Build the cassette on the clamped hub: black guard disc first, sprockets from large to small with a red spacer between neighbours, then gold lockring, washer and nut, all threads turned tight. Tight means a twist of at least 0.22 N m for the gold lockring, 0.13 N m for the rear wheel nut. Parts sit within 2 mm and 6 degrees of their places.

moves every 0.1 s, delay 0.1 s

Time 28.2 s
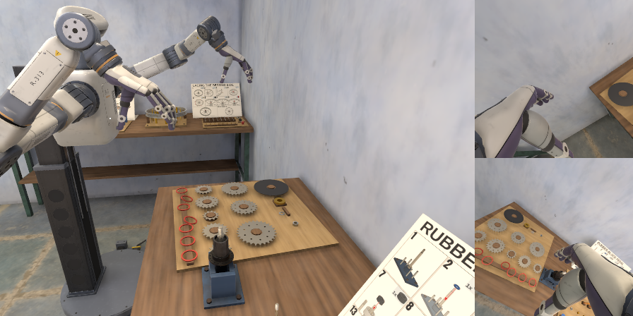C522 R445543411500600500599500515096t515488623i521606624m504606625r487607622l472604602e367552388 L498531549500600500401500485096t515512623i521394624m504394625r487393622l472396602e425510608

hold
B500496500
B500486500
B500471500
B500458500
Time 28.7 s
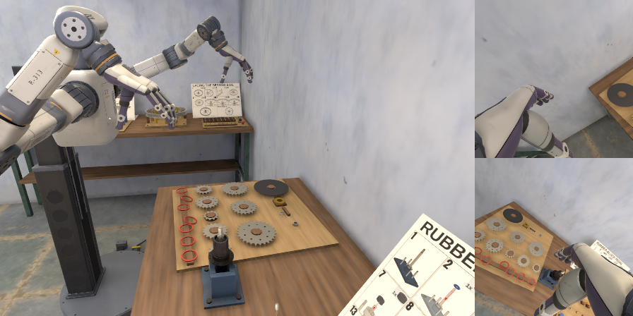C522 R446542409500600499599500515096t515488623i521606624m504606625r487607622l472604602e367552386 L499531547500600500401500485096t515512623i521394624m504394625r487393622l472396602e426510606

B500448499
B500441499
B500439500
B500441500
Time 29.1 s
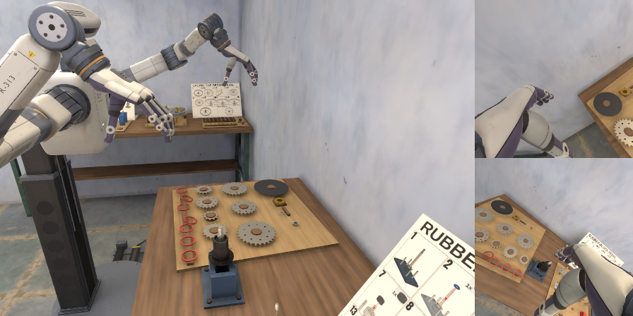C522 R449543384500600500599500515096t515488623i521606624m504606625r487607622l472604602e370552365 L503531522500600500401500485096t515512623i521394624m504394625r487393622l472396602e429510585

B500445500
B501453499
B501464499
B499479500
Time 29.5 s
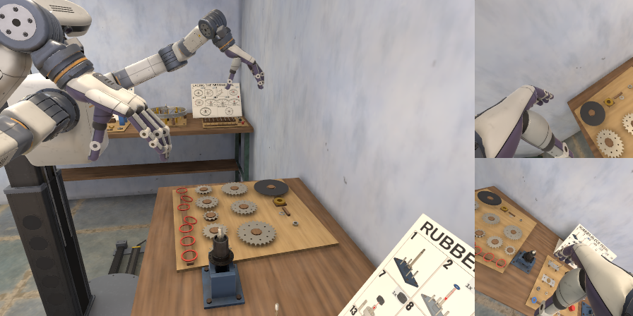C522 R453543361500600500599500515096t515488623i521606624m504606625r487607622l472604602e374552341 L506531499500600501401500485096t515512623i521394624m504394625r487393622l472396602e433510561

B499492500
hold
hold
hold
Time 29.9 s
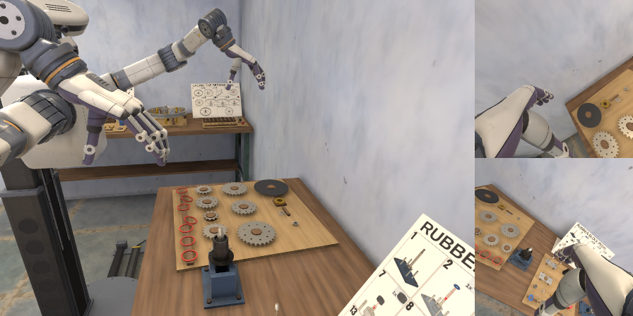C522 R453542359500600500599500515096t515488623i521606624m504606625r487607622l472604602e375552336 L506531496500600500401500485096t515512623i521394624m504394625r487393622l472396602e434510555

hold
hold
hold
hold
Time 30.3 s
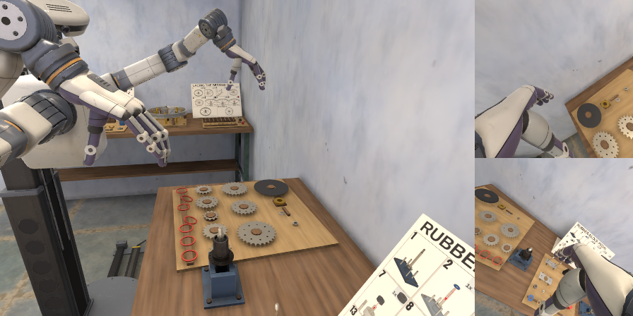C522 R453543358500600500599500515096t515488623i521606624m504606625r487607622l472604602e375552336 L507531496500600500401500485096t515512623i521394624m504394625r487393622l472396602e434510555

hold
hold
hold
hold
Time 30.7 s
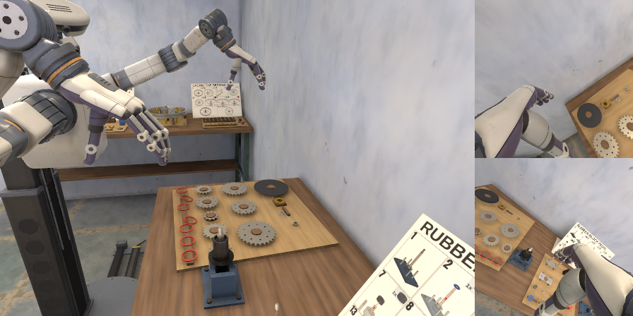C522 R453543359500600500599500515096t515488623i521606624m504606625r487607622l472604602e375552336 L507531496500600500401500485096t515512623i521394624m504394625r487393622l472396602e434510555

L500500499499500500500
L500502496496500500500
L500503491493500500500e500502502
L500504486489500501500e500502503
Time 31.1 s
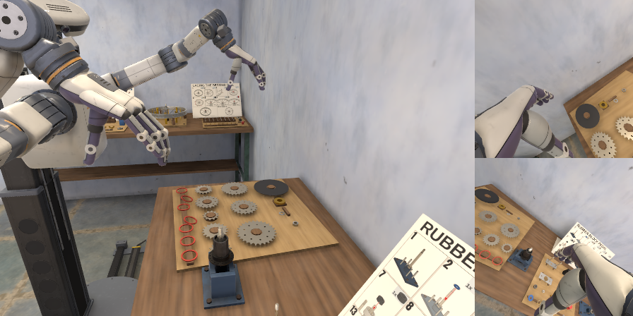C522 R453543359500600500599500515096t515488623i521606624m504606625r487607622l472604602e375552336 L506532495500600497401500485096t515512623i521394624m504394625r487393622l472396602e434510555

L499503481485500501500e500502504
L498504477481500502500e500505506
L497503473477500503500e500506507
L496501469473499504500e501508507
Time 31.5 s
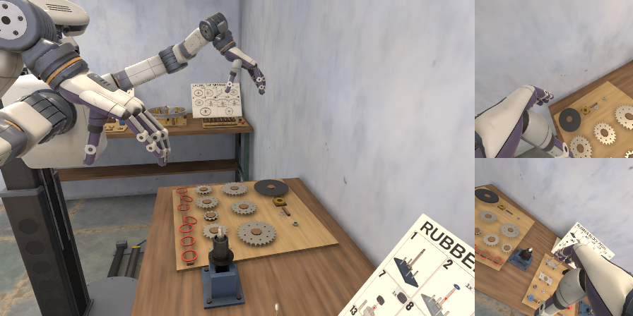C522 R453543359500600500599500515096t515488623i521606624m504606625r487607622l472604602e375552336 L506533486498597476401494486096t515512623i521394624m504394625r487393622l472396602e434511557

L494497466469497506500e500509509
L493493465465496509500e499509510
L492486464462495511500e499509510
L491480466459493514500e499510511
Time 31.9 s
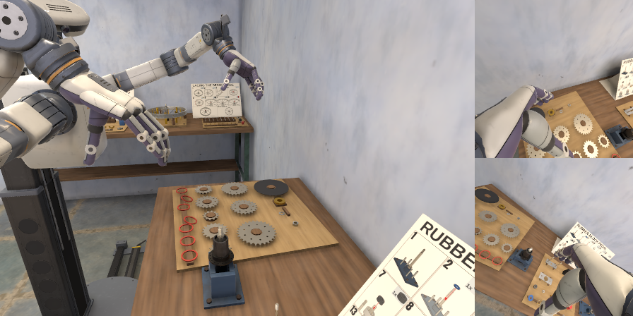C522 R453543359500600500599500515096t515488623i521606624m504606625r487607622l472604602e375552336 L503531471490577437403478488096t515512623i521394624m504394625r487393622l472396602e434514560

L491473470455492518500e498511513
L493467476453491522500e498513513
L497462484451490525500e498514513
L502458493449489529500e497514514
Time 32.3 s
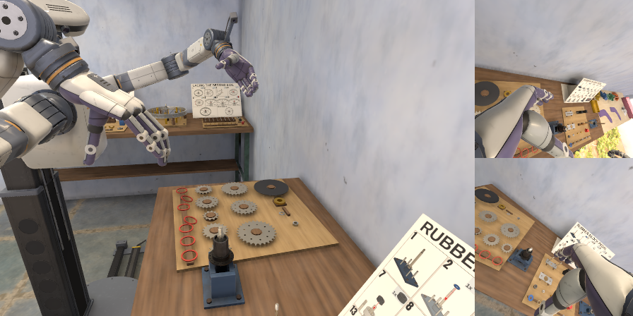C522 R453543359500600500599500515096t515488623i521606624m504606625r487607622l472604602e375552336 L499517458486523404415448500096t515512623i521394624m504394625r487393622l472396602e433519565

L508456504447488533500e496514515
L515457517445487536500e496515515
L521461527444487539500e496515514
L525470533444489543500e497515511
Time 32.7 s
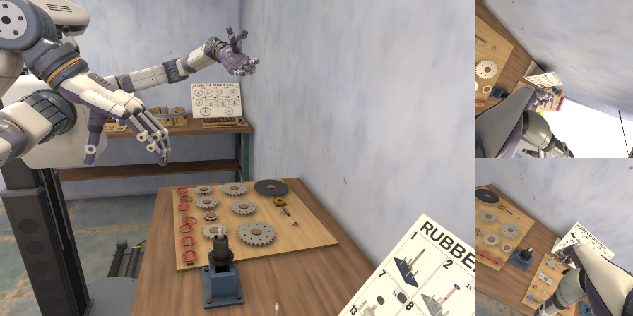C522 R453543359500600500599500515096t515488623i521606624m504606625r487607622l472604602e375552336 L504497461509452413443426535096t515512623i521394624m504394625r487393622l472396602e432523570

L526480533443491547500
L524492526444494549500
L520503514447497548500
L515512504450499547500e504498492
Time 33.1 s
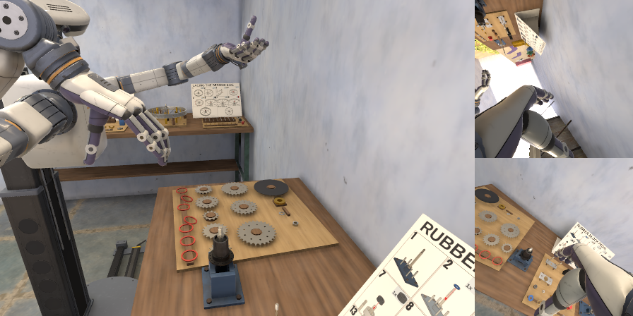C522 R453543359500600500599500515096t515488623i521606624m504606625r487607622l472604602e374552336 L516489474560428466482446583096t515512623i521394624m504394625r487393622l472396602e431527573

L511521497453500546500e505494489
L508527495454498545500e504492489
L506535496455496544500e505492487
L505540501455492543500e504493489
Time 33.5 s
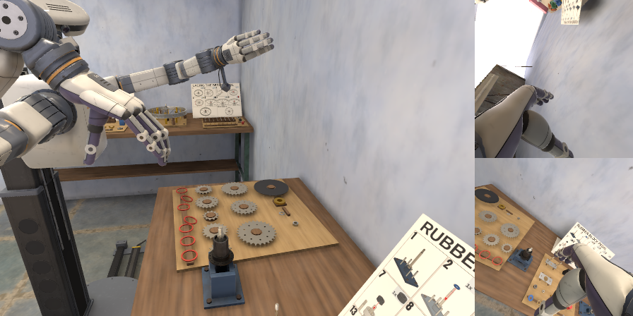C522 R453543359500600500599500515096t515488623i521606624m504606625r487607622l472604602e375552336 L522500475596471502498502600096t515512623i521394624m504394625r487393622l472396602e433525569

L505546507456488543500e504494489
L505549514457483542500e503495491
L504551520460479541500e502498494
L501550523464476538500e502499495
